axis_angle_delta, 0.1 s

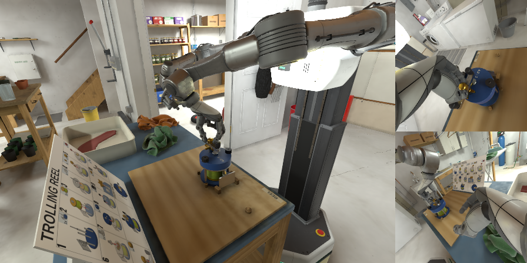R 537 -301 213, -41 71 -57, 87 50 0, 21, tips 14 25 134, 17 77 135, 7 47 80, -11 44 71. L 543 11 168, -1 0 -100, 81 -59 -1, 18, tips 16 -33 134, 26 -67 135, 7 -68 135, -10 -45 62. Base. Camera 852 558 498, -39 -82 -43, -89 45 -4

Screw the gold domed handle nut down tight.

right position: 0.0 0.0 0.0; gripper: 2.1; thumb: 0.0 0.0 0.0; index: -0.1 0.0 0.0; middle: 0.0 0.0 0.0; ring: 0.0 0.0 0.0
left position: -0.1 0.0 0.0; rotation: 0.10 -0.08 -0.99 5.5; gripper: 1.9; thumb: 0.0 0.1 0.0; index: 0.0 -0.1 0.0; middle: 0.0 -0.1 0.0; ring: 0.0 0.1 0.2
base: 0.0 0.0 0.0
